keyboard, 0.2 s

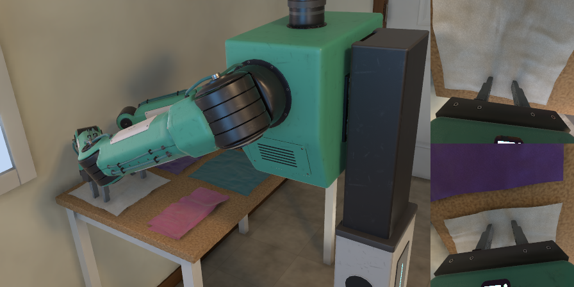R -333 766 1412, 0 100 0, 81 0 -59, 41. L -434 766 1272, 0 100 -1, 81 0 -59, 43. Base. Camera 779, -3 43 90, 100 8 0

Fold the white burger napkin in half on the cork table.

R> x1
